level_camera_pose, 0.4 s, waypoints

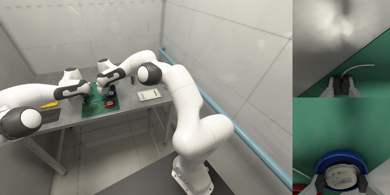R -294 692 826, 0 100 0, 55 0 83, 50. L -478 707 733, 0 100 0, 43 0 90, 4. Camera 719, 0 67 74, 100 0 0
R427673456500600500555500583050 L381677433500600500543500590004

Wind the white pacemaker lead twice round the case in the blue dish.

R427673456500600500555500583038 L381677433500600500542500591007
